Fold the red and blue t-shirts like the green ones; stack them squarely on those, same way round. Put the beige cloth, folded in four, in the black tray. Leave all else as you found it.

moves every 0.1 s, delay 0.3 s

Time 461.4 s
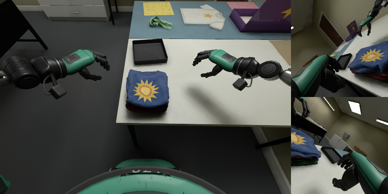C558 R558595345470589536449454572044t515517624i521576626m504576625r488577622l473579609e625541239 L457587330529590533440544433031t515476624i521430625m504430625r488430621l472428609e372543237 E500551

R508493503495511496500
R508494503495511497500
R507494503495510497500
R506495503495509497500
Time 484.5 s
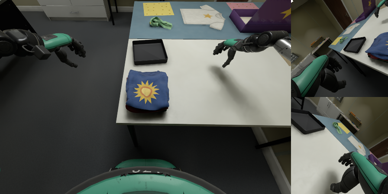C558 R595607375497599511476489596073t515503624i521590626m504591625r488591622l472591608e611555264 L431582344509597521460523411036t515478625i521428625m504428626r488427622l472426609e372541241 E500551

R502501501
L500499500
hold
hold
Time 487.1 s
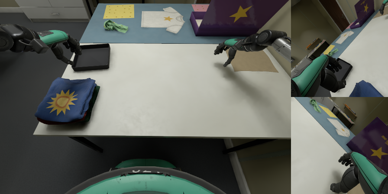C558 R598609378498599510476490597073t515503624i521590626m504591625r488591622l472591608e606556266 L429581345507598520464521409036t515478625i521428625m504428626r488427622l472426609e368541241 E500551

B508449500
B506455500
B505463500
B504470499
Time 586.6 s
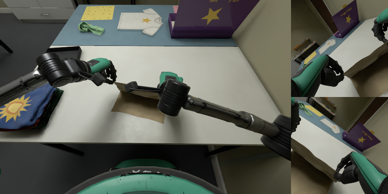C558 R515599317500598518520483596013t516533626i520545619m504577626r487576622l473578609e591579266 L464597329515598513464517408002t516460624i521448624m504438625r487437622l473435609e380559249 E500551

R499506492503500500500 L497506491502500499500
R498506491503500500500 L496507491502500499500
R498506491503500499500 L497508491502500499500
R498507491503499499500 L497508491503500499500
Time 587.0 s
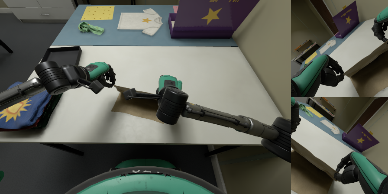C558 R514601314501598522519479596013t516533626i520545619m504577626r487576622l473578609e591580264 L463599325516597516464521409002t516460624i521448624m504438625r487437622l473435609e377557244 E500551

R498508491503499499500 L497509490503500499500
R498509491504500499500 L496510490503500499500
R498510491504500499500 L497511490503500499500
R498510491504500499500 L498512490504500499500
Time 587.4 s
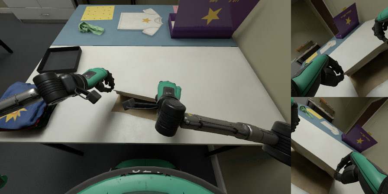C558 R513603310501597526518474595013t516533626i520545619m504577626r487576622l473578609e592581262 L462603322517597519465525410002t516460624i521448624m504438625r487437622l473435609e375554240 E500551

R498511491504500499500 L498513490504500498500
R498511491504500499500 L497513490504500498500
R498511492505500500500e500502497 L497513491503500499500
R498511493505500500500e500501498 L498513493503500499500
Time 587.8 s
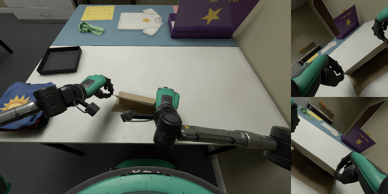C558 R512607307503595531518469594013t516533626i520545619m504577626r487576622l473578609e591583261 L461606318519595523465529411002t516460624i521448624m504438625r487437622l473435609e374553237 E500551

R498511493504500499500 L498513494503500499500
R498511493503500499500 L498513494503500499500
R499511493503500499500 L498513493503500499500
R499511494504500499500 L498513494503500499500
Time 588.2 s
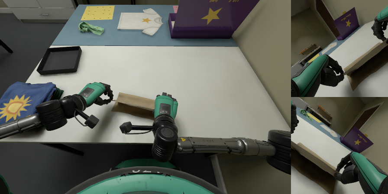C558 R512612304504593538517462591013t516533626i520545619m504577626r487576622l473578609e591584259 L460612315521594529466534413002t516460624i521448623m504438625r487437622l473435609e374552233 E500551

R499510495504500500500 L499512495503500499500
R499510495503500500500 L499512496502500499500
R499509496503500499500 L499511497502500499500
R499508497 L499510498
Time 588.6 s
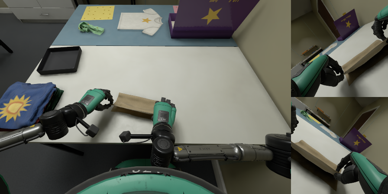C558 R511616302505591542517458589013t516533626i520545619m504577626r487576622l473578609e590585257 L459617313522592532466538414002t516460624i521448623m504438625r487437622l473435609e374554230 E500551

R500508498502500500500 L499509498
R500507499 L500508498501500499500
R500506499501500500500 L499507498
R500503499 L499504499
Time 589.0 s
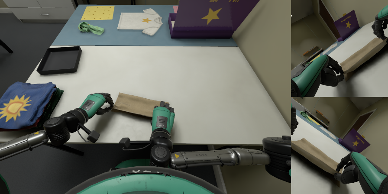C558 R511619301506589545517454587013t516533626i520545619m504577626r487576622l473578609e590587256 L459622311523591535466541415002t516460624i521448623m504438625r487437622l473435609e375557228 E500551

hold
hold
hold
hold
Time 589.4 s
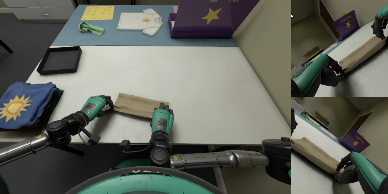C558 R510622300505588547517453587013t516533626i520545619m504577626r487576622l473578609e589587255 L459624311524590535467542416002t516460624i521448623m504438625r487437622l473435609e376559226 E500551

R501496502499500500500 L501495502
R501492504498500500500 L501490504499500501500
R502488506497500500500 L502486506498500501500
R503486508497500501500 L502486507497500501500
R503485509496500501500e504493508 L502484509497500501500
R503484510496500501500 L502483510497500502500
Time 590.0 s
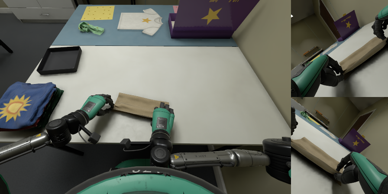C558 R511621301505589545517454587013t516533626i520545619m504577626r487576622l473578609e590587255 L459623312524591535467542415002t516460624i521448623m504438625r487437622l473435609e375558227 E500551

R503483511495500501500 L503481512497500502500
R503483513495500501500 L503481513496500502500
R504483514494500501500 L504480515495500502500
R505482516494500501500 L504481516495500502500
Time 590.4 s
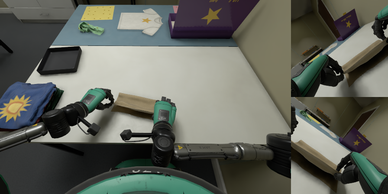C558 R512614305504592540517460590013t516533626i520545619m504577626r487576622l473578609e591584258 L460616315521593531466537413002t516460624i521448623m504438625r487437622l473435609e374555233 E500551

R505482517493500501500 L505481517494500502500
R505483518493500501500 L505481518494500502500
R505484519493500501500e502490511 L505482519494500502500
R505486519494500502500e502490511 L505484520494500502500
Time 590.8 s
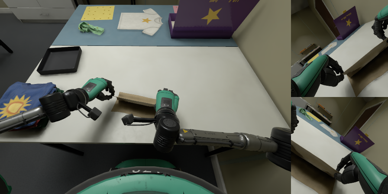C558 R513607310503595532518468593013t516533626i520545619m504577626r487576622l473578609e592581261 L461608321519595525465530411002t516460624i521448624m504438625r487437622l473435609e376556239 E500551

R505488519494500502500 L506486520495500502500
R505490518494500501500 L506488520495500502500
R505490518495500501500 L505489519496500502500
R505492517496500501500 L505491518496500502500
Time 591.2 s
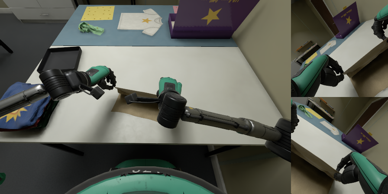C558 R515602317501597524518476595013t516533626i520545619m504577626r487576622l473578609e593579265 L463602328517597517464522409002t516460624i521448624m504438625r487437622l473435609e378559246 E500551

R505494517496500501500 L505492517497500501500
R504495515496500500500 L505493516497500501500
R504496513497500500500 L504495514498500501500
R503496511498500501500 L503496512498500501500
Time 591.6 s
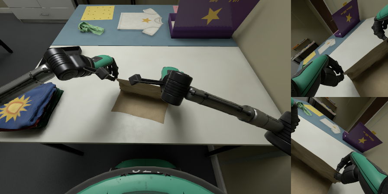C558 R517598324499599516519485597013t516533626i520545619m504577626r487576622l473578609e592576268 L466598336513599510463514408002t516460624i521448624m504438625r487437622l473435609e385563256 E500551

R502497507 L501497508
R501498502499500500500
L500500500
R500500500 L500500499
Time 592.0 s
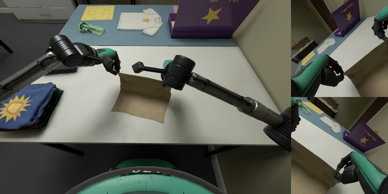C558 R518597329499599512519489598013t516533626i520545619m504577626r487576622l473578609e592575270 L467596341512599507463511408002t516460624i521448624m504438625r487437622l473435609e388564260 E500551

hold
hold
hold
R499501497501500500500 L499502497
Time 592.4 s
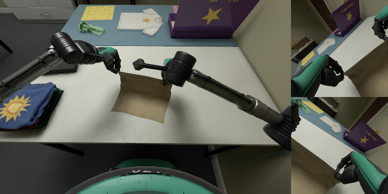C558 R519596330499599511519490598013t516533626i520545619m504577626r487576622l473578609e592575270 L467596342512599507463511408002t516460624i521448624m504438625r487437622l473435609e388564261 E500551

R499503494503500500500 L498504494501500500500
R498505491504500500500 L498505492502500499500
R498506490504500499500 L498506491502499499500e492496490
R497508489504500499500 L497508490502500499500
R497508489504500499500 L496509489503500499500
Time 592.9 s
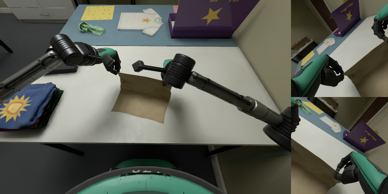C558 R518597329499599512519488598013t516533626i520545619m504577626r487576622l473578609e592575269 L467596341512599507463511408002t516460624i521448624m504438625r487437622l473435609e387564260 E500551

R497509487505500499500 L497509488503500499500
R497509487505500499500 L497509487503500499500
R497510487505500499500 L497510487503500499500
R496509487506499499500e502503495 L496511487503500498500
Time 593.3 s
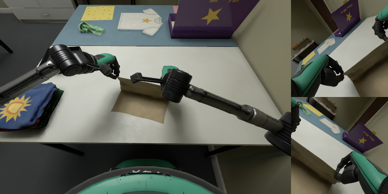C558 R517600325500598518519482597013t516533626i520545619m504577626r487576622l473578609e593577267 L466600337514599511464515408002t516460624i521448624m504438625r487437622l473435609e384563256 E500551

R497510487506500499500e502503495 L496511487503500498500
R497510488506500499500 L496511487504500498500
R497510488505500499500 L497510488504500499500
R497509489505500499500 L497510489503500499500
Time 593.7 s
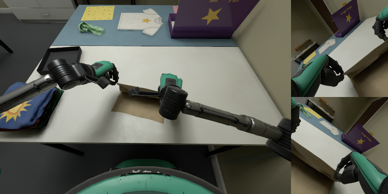C558 R516604319501596527518473595013t516533626i520545619m504577626r487576622l473578609e594579264 L464604331516598515464520409002t516460624i521448624m504438625r487437622l473435609e380561248 E500551

R498508490505500499500 L497509490503500499500
R498507491504500499500 L497508491503500499500
R498506492504500499500 L498507492502500499500
R498506493503500499500 L498506494502500499500
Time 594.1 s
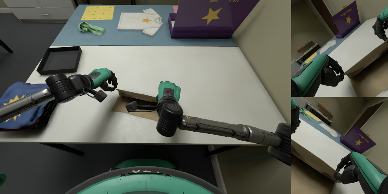C558 R515608316503594533518467593013t516533626i520545619m504577626r487576622l473578609e593581262 L463608327517596520465525410002t516460624i521448624m504438625r487437622l473435609e379560244 E500551

L499504496
hold
hold
hold
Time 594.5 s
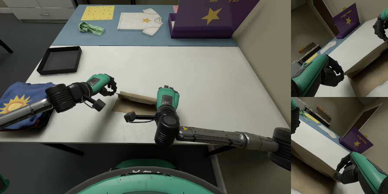C558 R514611312504592539517461591013t516533626i520545619m504577626r487576622l473578609e593582259 L462611324519595524465529411002t516460624i521448624m504438625r487437622l473435609e377559240 E500551

hold
R500501498501500500500 L499501498
R499503496502500500500 L499503496501500500500
R498505494503500500500 L498505495502500499500
R498506493 L498506494
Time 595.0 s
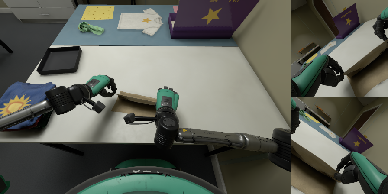C558 R514611312504592539517461591013t516533626i520545619m504577626r487576622l473578609e593582259 L462611324519595524465529411002t516460624i521448623m504438625r487437622l473435609e377559240 E500551

R498507492503499499500 L497507493502500499500
R498507492503499499500 L497507493
R498507491504500499500 L497508492502500499500
R498507491504500499500 L498508492503500499500
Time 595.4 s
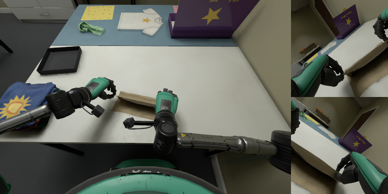C558 R513612310504591541517458589013t516533626i520545619m504577626r487576622l473578609e592583258 L462613322520595525465531411002t516460624i521448623m504438625r487437622l473435609e377559238 E500551

R498508490504500499500 L497509491503500499500
R498508490504500499500e497502498 L497509491503500499500
R498508490504500500500 L497509490503500499500
R498507491504500499500 L497509490
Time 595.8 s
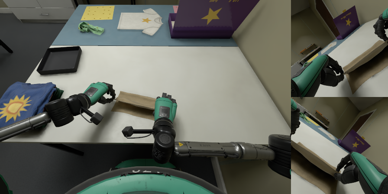C558 R512615307505589546516454587013t516533626i520545619m504577626r487576622l473578609e592585256 L461616319521594528466534413002t516460624i521448623m504438625r487437622l473435609e376558234 E500551

R498508491504500499500 L497509490502500499500
R498506491504500499500 L497508491503500499500
R498506491504500500500 L497508491503499499500e500501491
R498505492504500500500 L498507491502500499500
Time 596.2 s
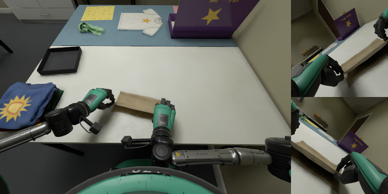C558 R511619303507585552516448584013t516533626i520545619m504577626r487576622l473578609e590587255 L460620315522592532466538414002t516460624i521448623m504438625r487437622l473435609e376559229 E500551

R498504492504500499500 L498506492502500499500
R498503493503500499500e497505492 L498504492
R498503493503500499500e498506489 L498504493501500500500
R499502493e499505489 L498502494501500500500
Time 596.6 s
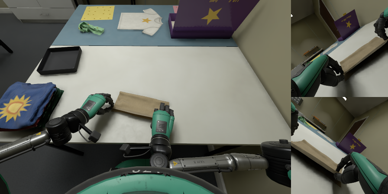C558 R511621300507583556516444581013t516533626i520545619m504577626r487576622l473578609e589588253 L459623312524591535467542415002t516460624i521448623m504438625r487437622l473435609e376559227 E500551

Re500503494 L499502496
R500500499
hold
hold
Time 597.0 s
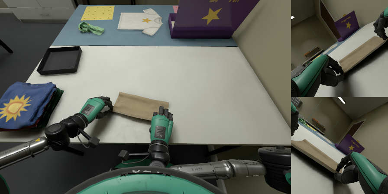C558 R510622298508580559515440579013t516533626i520546619m504577626r487576622l473578609e588590250 L458625309524590537467543416002t516460624i521448623m504438625r487437622l473435609e376559224 E500551

hold
R501496503499500500500 L501495504
R502492507497500501500 L502491507499500500500
R503489510496500501500 L503488510498500501500
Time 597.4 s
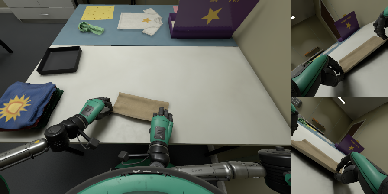C558 R510622297508580559515440579013t516533626i520545619m504577626r487576622l473578609e588591249 L458625308524590537467544416002t516460624i521448623m504438625r487437622l473435609e376559223 E500551

R504488512495500501500 L503488511497500501500
R504486514495500501500 L503485513497500501500
R504485515494500501500 L504483514497500501500
R505485517493500501500 L504482516497500502500
